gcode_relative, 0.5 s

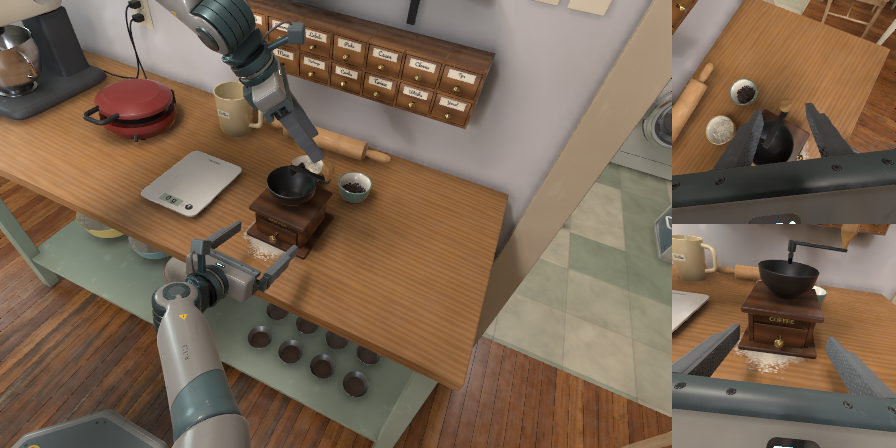R 630 216 961, 67 67 -30, 70 -71 -1, 128. L 744 257 1162, 53 -8 -84, -16 -99 0, 64. Camera 536 -337 1606, 29 62 -72, 94 -34 8

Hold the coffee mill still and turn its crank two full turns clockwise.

T1 G91 G1 X7.3 Y10.6 Z-8.4 A-0.4 B-0.2 C-0.4 S128.0
T2 G91 G1 X5.9 Y-1.1 Z-8.0 A0.1 B0.0 C0.2 S63.6
